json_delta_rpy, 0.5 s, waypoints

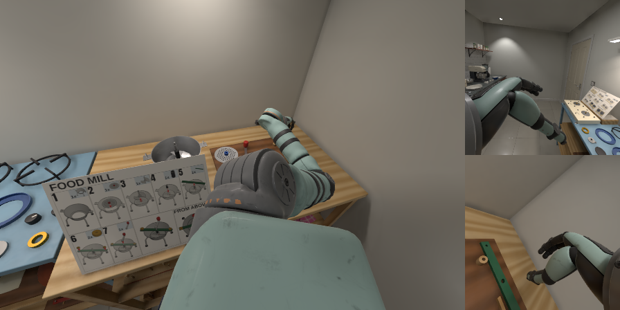R -134 -775 167, -31 -26 -92, -55 -74 39, 39, tips 13 14 105, 18 65 105, 4 65 105. L 388 249 586, 70 -47 -54, -67 -69 -27, 81, tips 13 10 103, 18 -89 104, 3 -89 105. Base. Head -80 43. Camera 20 -82 627, 10 -72 -69, -98 -17 3

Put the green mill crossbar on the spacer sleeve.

{"right": {"position": {"x": -32.2, "y": -14.1, "z": -87.7}, "rotation": {"roll": 0.0, "pitch": -18.6, "yaw": -20.8}, "thumb": {"thumb_x": 0.0, "thumb_y": 0.1, "thumb_z": 0.0}, "middle": {"middle_x": 0.0, "middle_y": -0.6, "middle_z": 0.7}}, "left": {"position": {"x": 0.1, "y": -0.3, "z": -0.1}, "rotation": {"roll": 0.0, "pitch": 0.1, "yaw": 0.0}}}
